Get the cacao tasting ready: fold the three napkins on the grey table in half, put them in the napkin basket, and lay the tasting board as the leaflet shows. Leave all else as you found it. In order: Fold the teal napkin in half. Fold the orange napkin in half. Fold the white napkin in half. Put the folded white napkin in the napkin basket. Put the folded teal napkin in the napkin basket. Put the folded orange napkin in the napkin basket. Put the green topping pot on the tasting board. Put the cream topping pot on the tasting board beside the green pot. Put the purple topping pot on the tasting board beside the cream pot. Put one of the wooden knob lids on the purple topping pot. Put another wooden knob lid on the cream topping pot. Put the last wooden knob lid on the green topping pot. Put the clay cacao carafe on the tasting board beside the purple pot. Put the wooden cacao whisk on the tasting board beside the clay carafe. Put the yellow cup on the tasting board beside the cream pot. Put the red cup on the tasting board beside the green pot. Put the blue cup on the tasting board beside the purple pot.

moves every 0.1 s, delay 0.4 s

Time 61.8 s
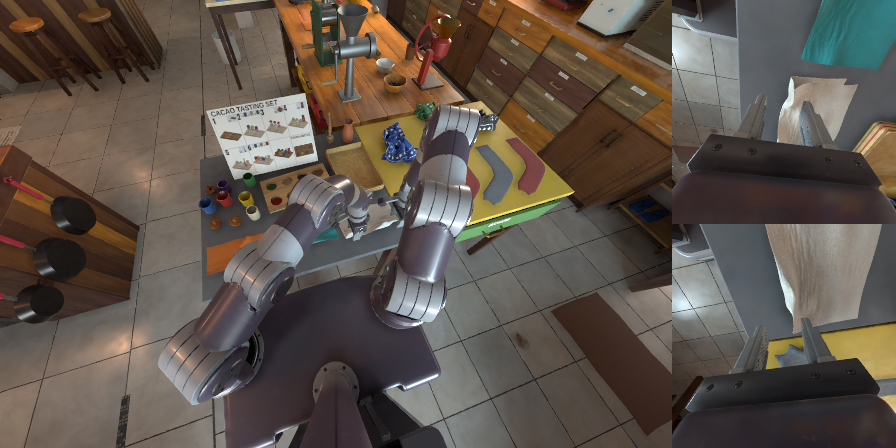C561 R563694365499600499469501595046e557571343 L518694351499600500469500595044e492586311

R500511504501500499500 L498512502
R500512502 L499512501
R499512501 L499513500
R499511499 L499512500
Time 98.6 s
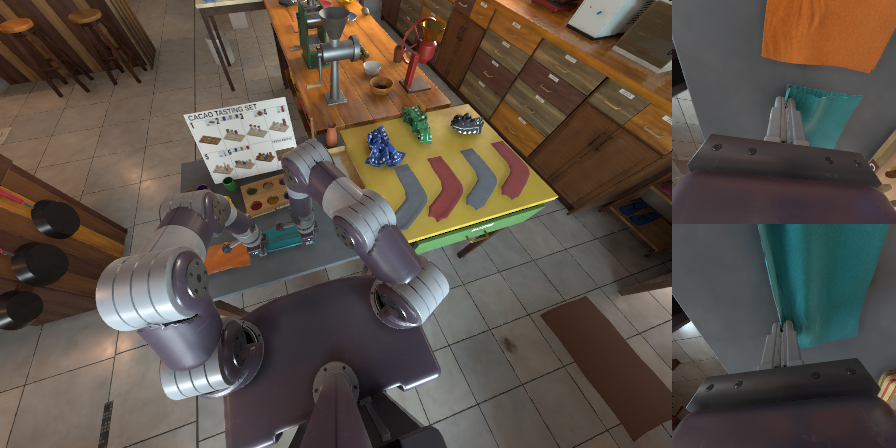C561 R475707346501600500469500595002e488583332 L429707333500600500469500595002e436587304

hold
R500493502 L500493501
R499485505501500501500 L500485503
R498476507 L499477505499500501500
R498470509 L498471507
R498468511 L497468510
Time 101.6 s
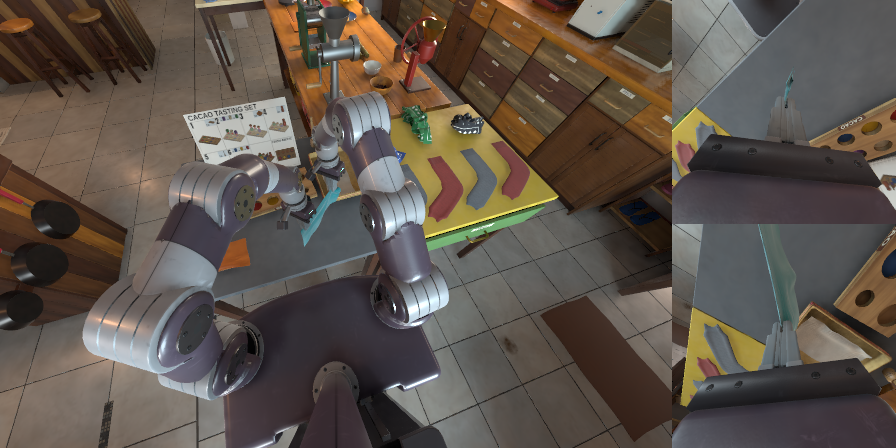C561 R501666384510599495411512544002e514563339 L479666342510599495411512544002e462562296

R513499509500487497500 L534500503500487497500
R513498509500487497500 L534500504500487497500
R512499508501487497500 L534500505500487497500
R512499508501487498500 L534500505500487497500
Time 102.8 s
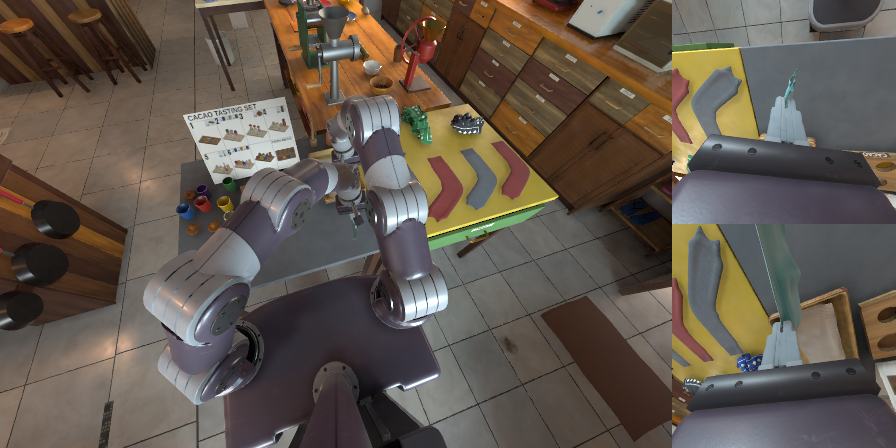C561 R517666397521598503403521489002e520566343 L523666350521598502403521489002e482571300

R504498502501495499500 L513500502500495498500
R501499501501497500500 L507501499
L502500498500499499500
hold
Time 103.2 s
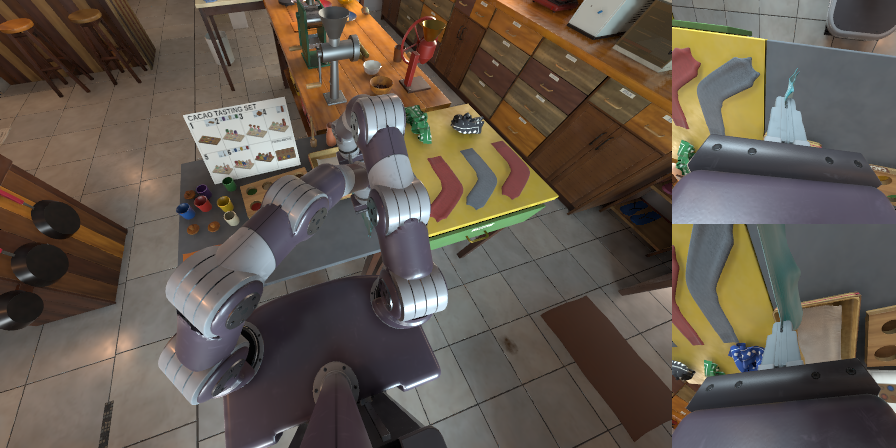C561 R522666399523597507406524474002e521565343 L534666354522597506406523474002e487576301

R498498500
hold
hold
hold
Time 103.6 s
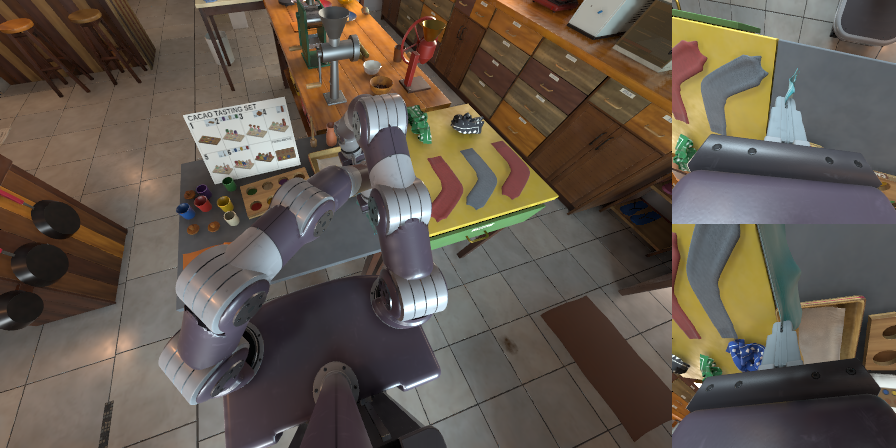C561 R523666399523597508408524471002e522565343 L537666355524597508408525470002e488576301

hold
hold
hold
hold
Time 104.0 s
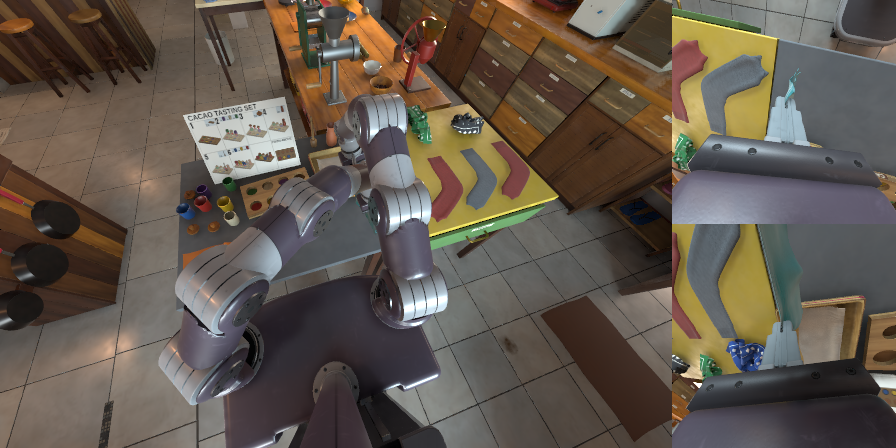C561 R523666399523597508408524471002e522565343 L537666355524597508408525470002e488576301

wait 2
B502500500
B510499500
B521498500
B532497500
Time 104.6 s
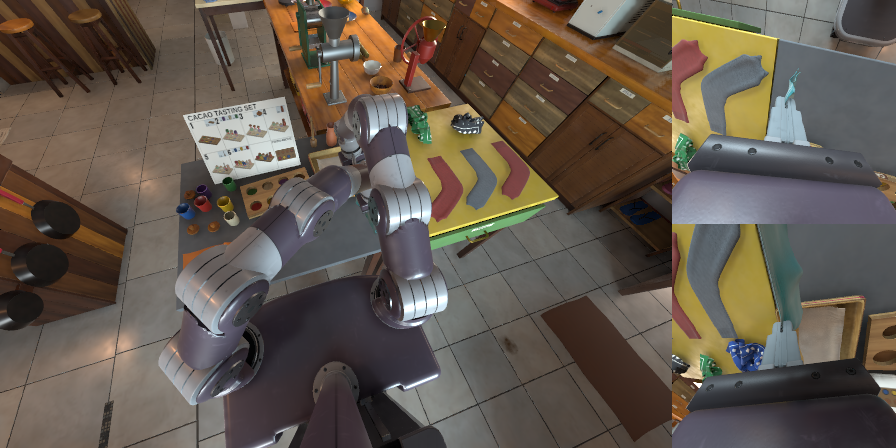C561 R523666399523597508408524471002e522565343 L537666355524597508408525470002e488576301

B542496500
B550496500
B556495500
B559495500
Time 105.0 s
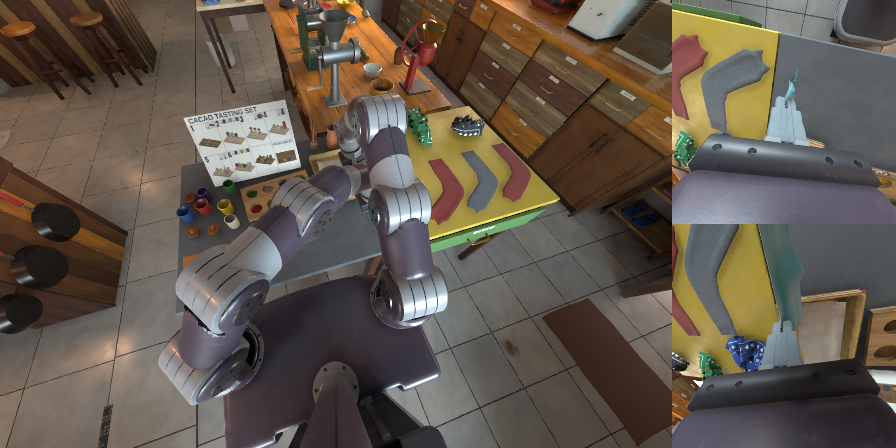C561 R523665400523597508408524471002e522565343 L537666356523597508408525470002e488577300

B559495500
B558495500
R498498498501500500500 B555495500
B550495500
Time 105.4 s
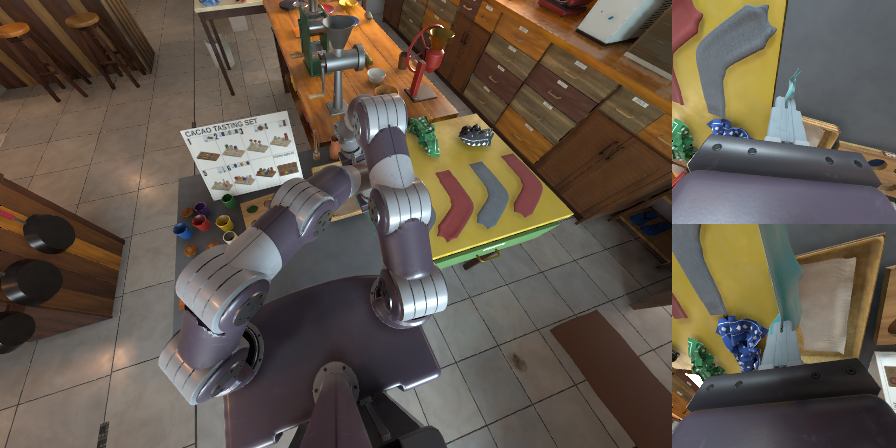C561 R523666399523597508408524471002e522565340 L537666355524597508408525470002e489577298

B542496500
R499497499 B532497500
B521498500
B510499501
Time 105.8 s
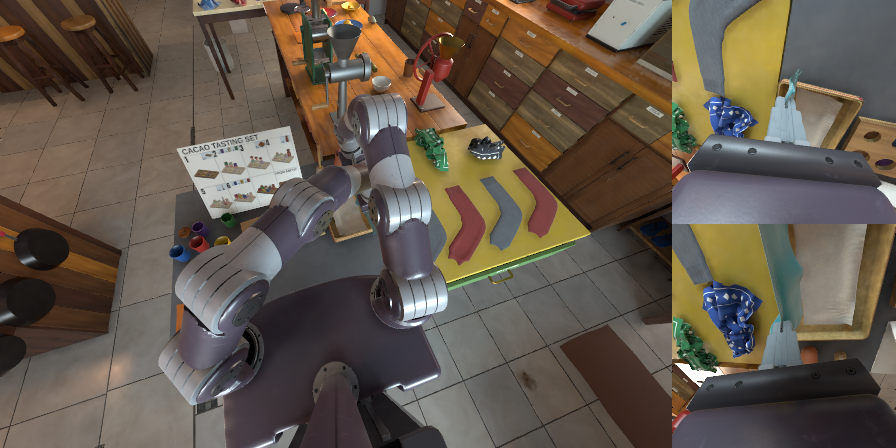C561 R523666399523597508408525471002e522565342 L537666354524597508408525470002e488576300

hold
hold
hold
hold
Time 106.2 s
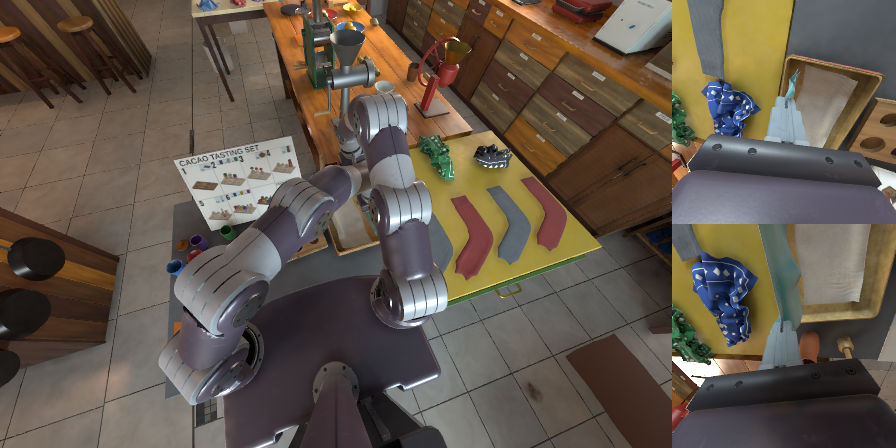C561 R523666398523597507408525471002e522564341 L537666354524597508408525470002e488576299

hold
hold
R498498499
hold
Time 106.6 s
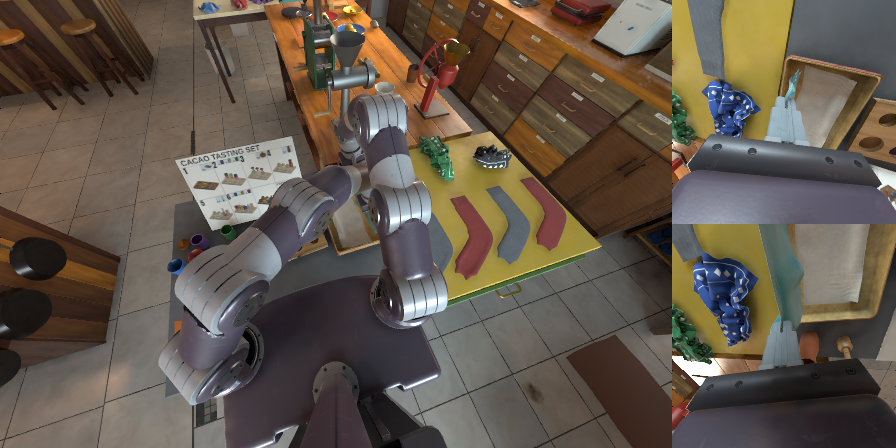C561 R523666399523597508408525471002e522565343 L537666355524597508408525470002e488576301

hold
hold
R499499499 L499499499500500500500
hold
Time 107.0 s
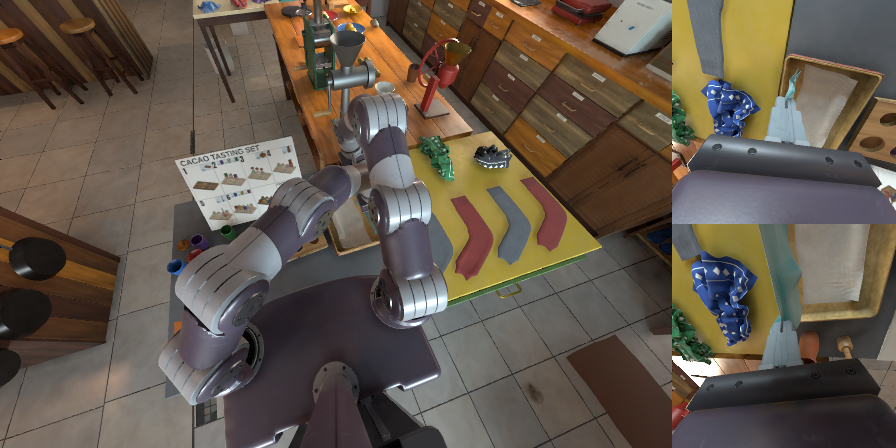C561 R523666399523597508408525471002e522565343 L537666355524597508408525470002e488576301

hold
hold
hold
hold
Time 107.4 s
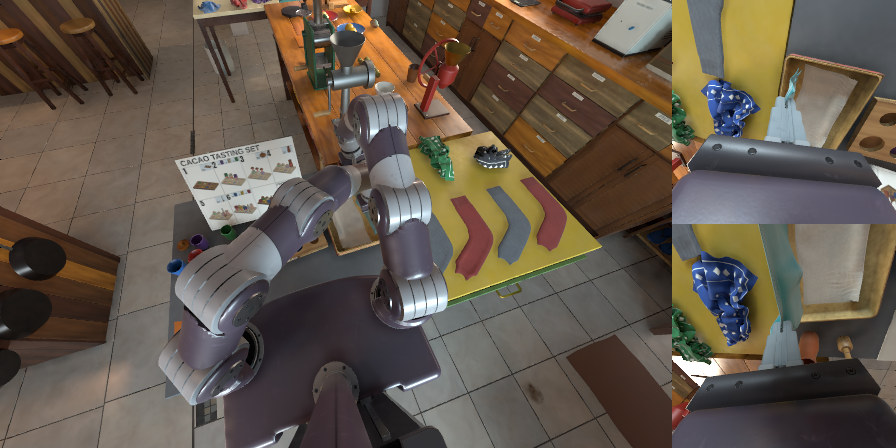C561 R523666399523597508408525471002e522565343 L537666355523597508408525470002e488576300

hold
R499499499500500499500
R500502500 L501503499
R501507500 L502508500
R504511500 L503512501500500499500
R505514500501500499500 L504514501500500498500
R504515500 L504515501
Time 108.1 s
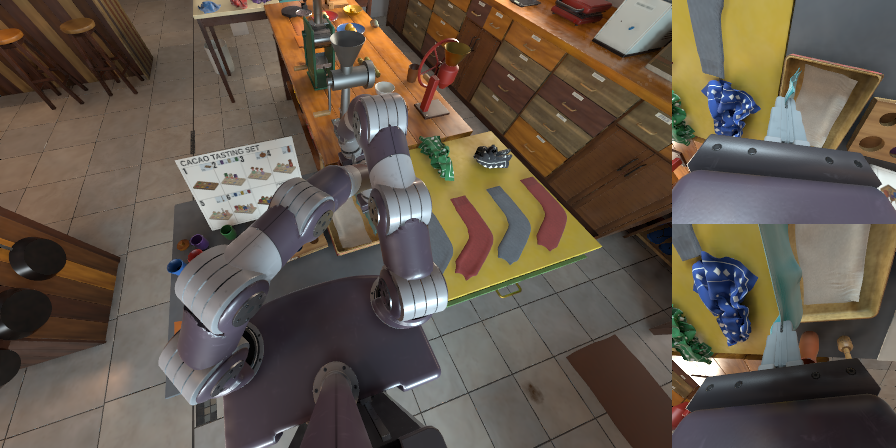C561 R523666399524597508408525470002e522565343 L537666355523597508408525470002e488577301

R502515500501500498500 L502515501501501498500
R498514498 L498515499501500498500
R494513497501500498500 L494514497501500498500
R491512495501500497500 L490512496501500497500
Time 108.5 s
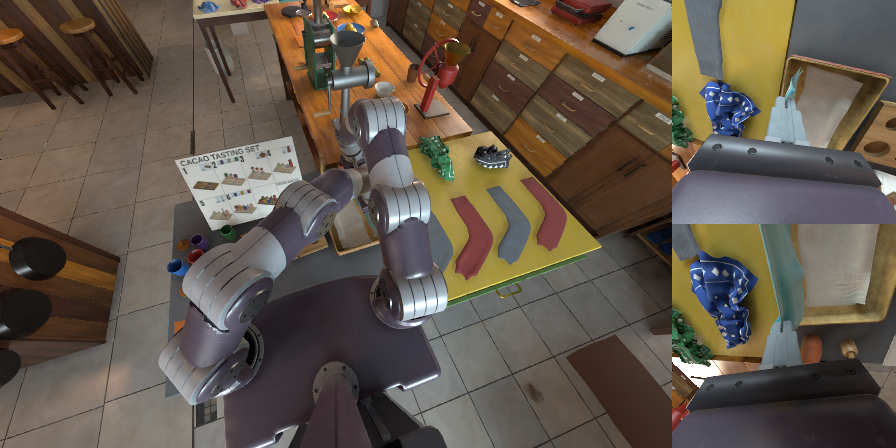C561 R525672400525596508408526471002e522569345 L539672356525597508408526470002e489582302

R489511495501500497500 L488511496501500497500
R487510495501500498500 L487509495501500497500
R486509495501500498500 L487509495501500498500
R486508495501500498500 L486508495501500498500
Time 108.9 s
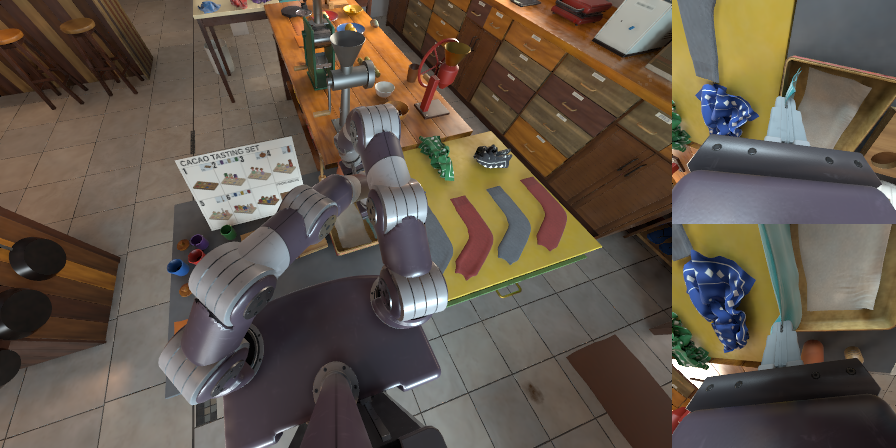C561 R524678399527596509409529471002e519574346 L538678356527596509409528471002e488584303

R486508494501500497500 L486509495501500497500
R487509495 L486509495501500497500
R487510495501499498500 L487510495501500498500
R488511495501500498500 L488511495500500498500
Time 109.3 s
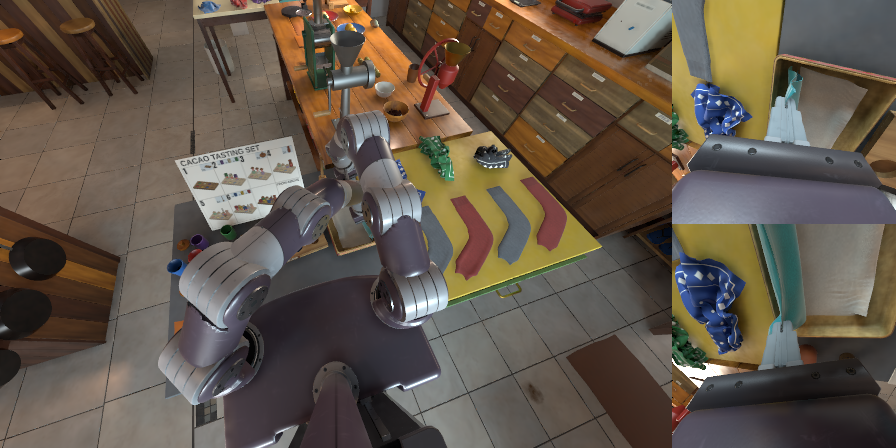C561 R518683398531594510410533472002e515578347 L532683354531594510410533472002e485584303

R488511495501500498500 L488512495500500498500
R488511495501500498500 L488511495501500498500
R488511495501500498500 L488511495501500498500
R488511496501500498500 L488511495501500498500
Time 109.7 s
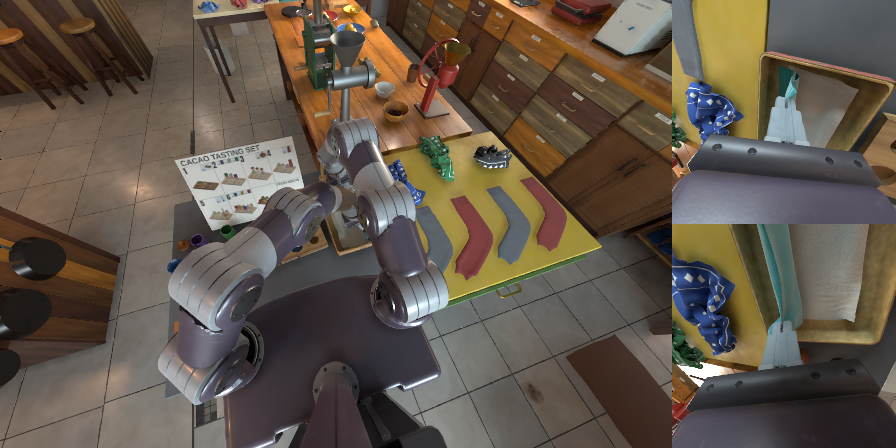C561 R514687396534593511411536472002e510582346 L528687352534593511411536472002e482586302

R489512496 L489512496501500498500
R489512495501499498500 L489512496501500498500
R489512495 L489513496500500498500
R489512495501500498500 L489512495500500498500
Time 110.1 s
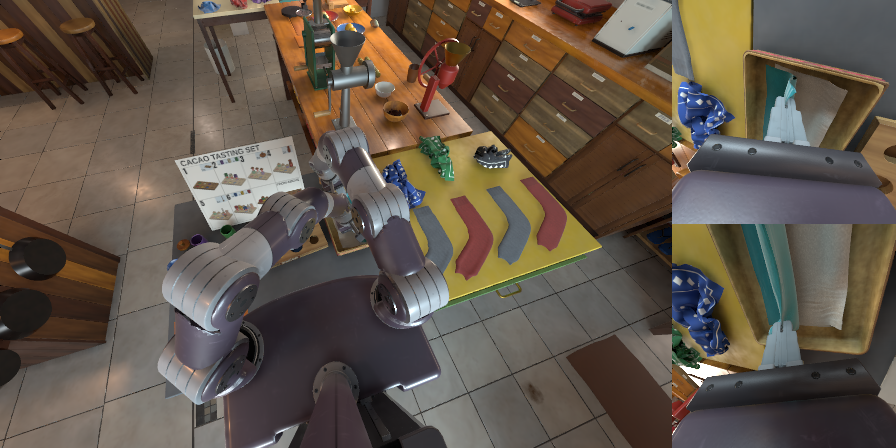C561 R509692394537592512412539473002e505587346 L523692351537592512412539472002e478589302

R489511496 L489511495
R489509496 L489509496501499499500
R490508496500500499500 L490508496
R492505496 L492506497501500499500
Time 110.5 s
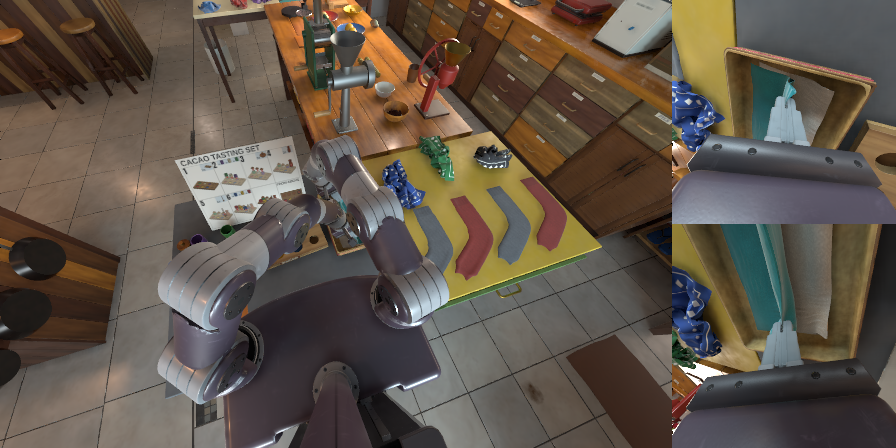C561 R504699393540591513414542472002e501593345 L518699349540591512413542473002e475593301

R495503497 L494504498
R497501498 L497501498
hold
hold
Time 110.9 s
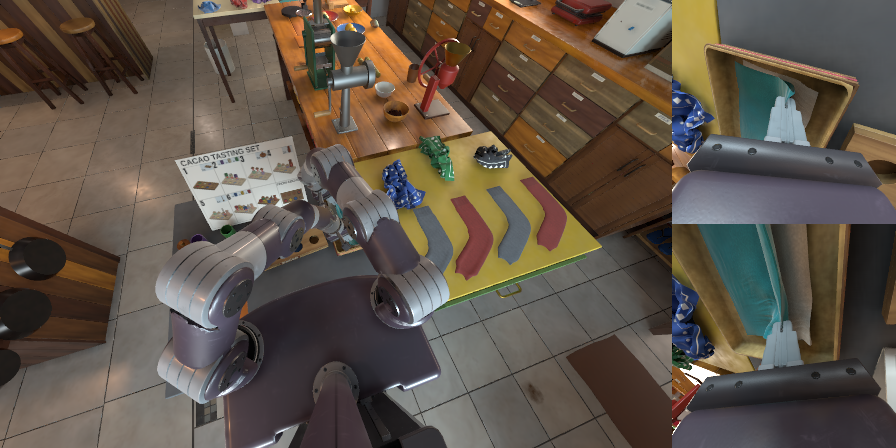C561 R500702392541590513414543473002e499598344 L514702348541590513414543472002e473596300

hold
hold
hold
hold
